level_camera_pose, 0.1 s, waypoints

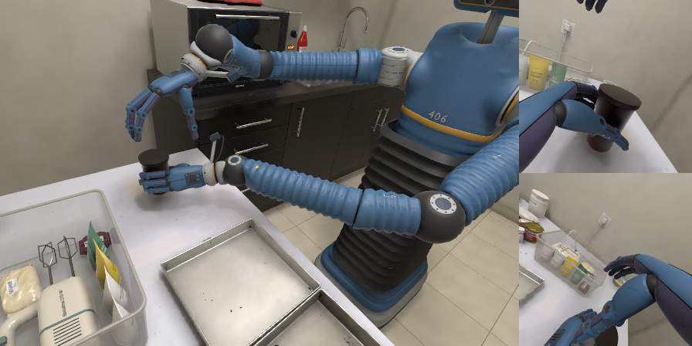R -180 309 568, -10 96 -26, -77 -24 -59, 116, tips 15 -27 139, 23 111 142, 6 111 142, -11 112 137. L -247 480 653, -79 37 49, 57 16 80, 70, tips 15 0 145, 22 -86 142, 6 -83 143, -10 -81 137. Camera 570, 6 57 82, 100 -10 0
R455577392490596474423476441116t500500500i500500500m500500500r500500500 L438620413421537549557516580070t500500500i500500500m500500500r500500500

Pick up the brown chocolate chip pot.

R455595392490596474423476441116 L451620395424537554562515577055t499477502i499514498m500514497r500506499
